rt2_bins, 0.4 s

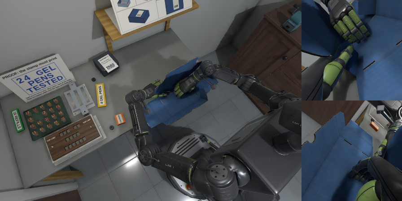R 437 -45 757, 1 0 -100, 14 99 0, 60, tips 15 8 125, 21 83 125, 4 84 125, -13 85 122, -28 87 109. L 538 99 727, 8 -29 -95, 3 96 -29, 31, tips 60 -103 74, 28 -143 97, 4 -154 102, -18 -144 98, -40 -123 85. Base. Camera 224 429 1668, 29 -28 -91, -59 -81 6

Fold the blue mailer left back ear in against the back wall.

0 128 128 128 128 128 128 92 128 128 128 128 129 128 128 128 128 128 128 128 128 128 128 128 128 128 128 128 128 176 126 127 128 128 128 127 128 128 128 128 128 128 128 128 128 128 128 128
